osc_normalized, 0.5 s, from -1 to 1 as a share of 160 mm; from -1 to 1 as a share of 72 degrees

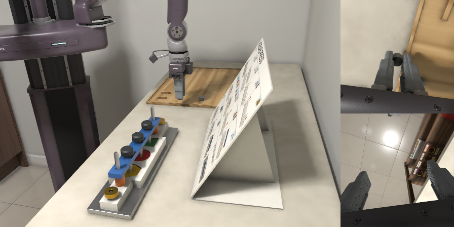R 331 -109 311, 0 0 -100, 0 100 0, 94. L 162 444 57, -1 0 -100, -88 47 0, 17. Base. Camera 1166 206 465, -89 17 -42, 22 97 -6

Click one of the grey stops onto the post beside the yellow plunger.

[0.005, -0.001, -0.002, 0.000, 0.000, 0.000, -1.00, 0.676, -0.249, 0.191, 0.000, 0.000, 0.000, 1.00, 0.000, 0.000, 0.000]
